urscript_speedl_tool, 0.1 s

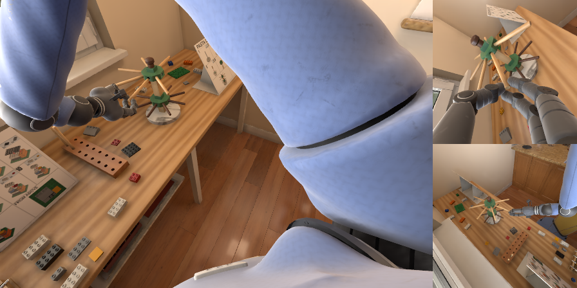R -342 445 600, 5 51 86, 45 76 -47, 0, tips 0 -10 176, 15 14 178, -15 3 175. Base. Camera 688, 0 76 65, 100 0 0

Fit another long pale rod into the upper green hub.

speedl(in_tool([0.010, -0.008, 0.013, 0.00, 0.00, 0.00]), a=5)
rq_move(255)
set_thumb([0.000, 0.000, 0.000])
set_index([0.000, 0.000, 0.000])
set_middle([0.000, 0.000, 0.000])
set_base([0.000, 0.000, 0.00])
